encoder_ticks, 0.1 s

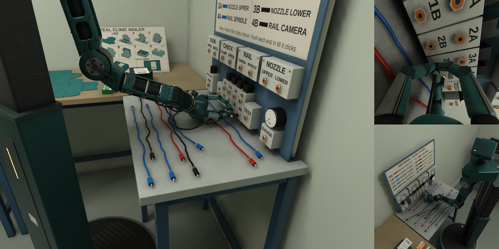R joints 45 2 69 57 -33 -14, 470 -316 51, 70 -69 -15, -42 -58 70, 8, tips 0 -12 152, 10 6 151, -12 7 152. Torso joints 812. Base. Camera -360 -697 444, 73 50 -46, 57 -82 2
2558,2066,2830,2692,1669,1885,8,0,-12,152,10,6,151,-12,7,152,812,0,0,2048

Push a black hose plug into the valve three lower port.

2557,2065,2831,2692,1669,1885,32,0,-25,152,22,12,153,-21,12,152,812,0,0,2048
